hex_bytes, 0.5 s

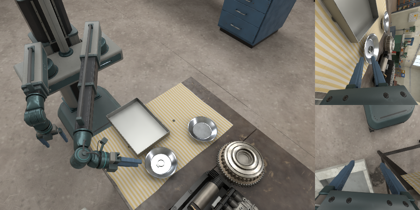R -506 966 489, 0 100 1, 94 0 33, 80. L -77 857 338, 83 54 13, 53 -84 9, 23. Camera 1673, 1 79 61, 100 -1 0

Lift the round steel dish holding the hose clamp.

800800800800800800000811799A019E180F809B7F
